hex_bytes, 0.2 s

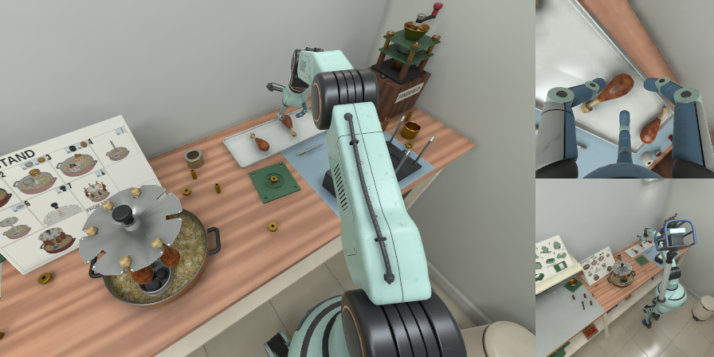R 82 602 803, -12 94 32, 66 -17 73, 62, tips 0 -39 147, 34 20 146, -34 19 147. Base. Head -32 52. Camera 670, 0 79 62, 100 0 0

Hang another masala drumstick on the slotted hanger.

7F37F685B800800800910800800800800800800800800800800800800800800
